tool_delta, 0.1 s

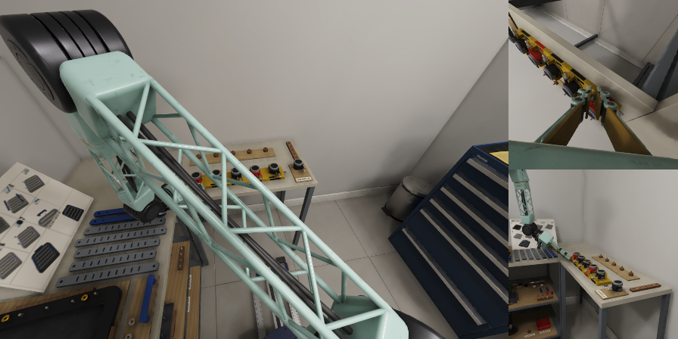R -275 736 661, 28 58 76, -81 57 -14, 9. Base. Camera 780, 0 68 74, 100 0 0

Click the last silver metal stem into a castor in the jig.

R497500503500500500491 B500500500
